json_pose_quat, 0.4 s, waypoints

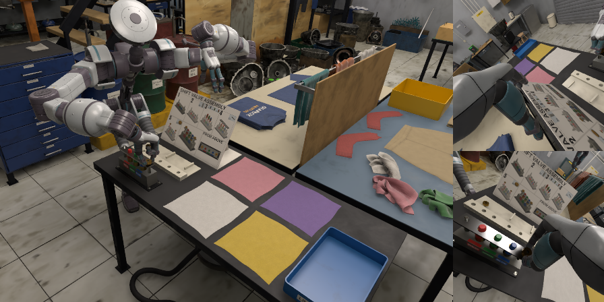R 814 -208 135, 0 0 -100, -29 96 0, 9, tips 21 37 153, 23 79 155, 9 54 81. L 637 193 344, 0 0 -100, -100 0 0, 119, tips 22 14 152, 30 -130 154, 6 -130 154. Base. Camera 1962 -606 941, -69 48 -53, 54 84 5
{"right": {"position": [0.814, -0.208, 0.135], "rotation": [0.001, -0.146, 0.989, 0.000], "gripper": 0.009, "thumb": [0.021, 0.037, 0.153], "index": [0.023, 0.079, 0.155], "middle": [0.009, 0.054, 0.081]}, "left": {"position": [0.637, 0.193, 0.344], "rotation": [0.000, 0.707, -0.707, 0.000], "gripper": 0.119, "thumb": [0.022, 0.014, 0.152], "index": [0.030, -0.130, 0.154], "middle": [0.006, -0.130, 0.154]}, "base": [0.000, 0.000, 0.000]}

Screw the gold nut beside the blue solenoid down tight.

{"right": {"gripper": 0.016, "thumb": [0.020, 0.032, 0.153], "index": [0.024, 0.084, 0.155], "middle": [0.009, 0.055, 0.083]}}
